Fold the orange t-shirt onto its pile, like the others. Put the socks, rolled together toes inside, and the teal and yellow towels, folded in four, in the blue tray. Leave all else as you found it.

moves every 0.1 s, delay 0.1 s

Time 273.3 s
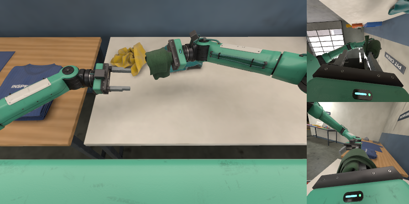C557 R493603364403500478479460589007e615579317 L475615346600505502499479598066e354603280 E500557

R500498499518500504500 L506510504489488495500e507521487
R500499499518500504500 L506510503489488495500e508521487
R501499499516500504500 L505509503490490496500e507519488
R501499498510500503500 L503505502494494498500e505511494
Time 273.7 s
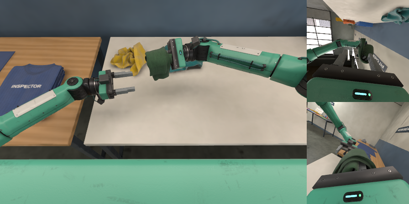C557 R493603364403500477482437576007e615582316 L478620348598500518482496598066e356612273 E500557

hold
R500500499
L500499499500500500500
hold
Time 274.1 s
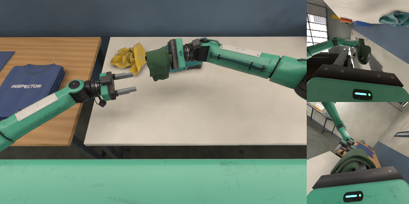C557 R493603364403500478484432572007e615584315 L478621349598500522478500598066e357615271 E500557

hold
hold
hold
hold
hold
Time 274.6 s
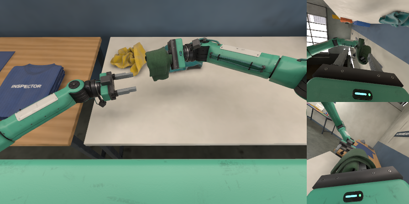C557 R493603364403500478483432572007e615584315 L478621349598500522478500598066e357615271 E500557

hold
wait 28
R501497499507500502500
R501496499515500503500 L500499500e503505499
R501495499518500504500
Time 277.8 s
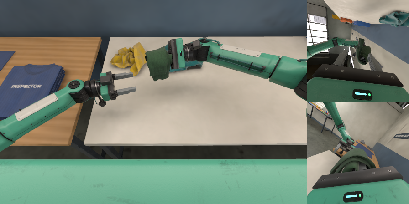C557 R493603364403500477485427567007e615584315 L478620349598500522478500598066e357615271 E500557

R501495500518500504500 L500498499
R501495500517500504500 L500498499
R501495499517500504500 L499499500500500500503
R501495499517500505500 L499499500
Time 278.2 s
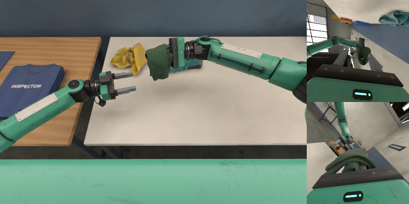C557 R493601364403500477489412546007e615586314 L478620349598500522478500598066e358616271 E500557

R501495500517500505500
R501495500517501504500e498504500 L500498499
R501496499517501504500e499502500 L500498500
R501495499518500504500
